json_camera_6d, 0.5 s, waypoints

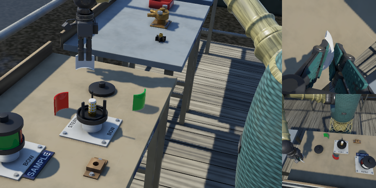R -218 -151 1554, -7 86 50, -13 -51 85, 12. Camera 722, 8 -86 -50
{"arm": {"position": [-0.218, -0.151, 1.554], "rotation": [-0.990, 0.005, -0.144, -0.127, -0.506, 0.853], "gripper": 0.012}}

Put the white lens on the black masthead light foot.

{"arm": {"position": [-0.208, -0.128, 1.400], "rotation": [-0.793, 0.011, -0.609, -0.457, -0.672, 0.583], "gripper": 0.008}}
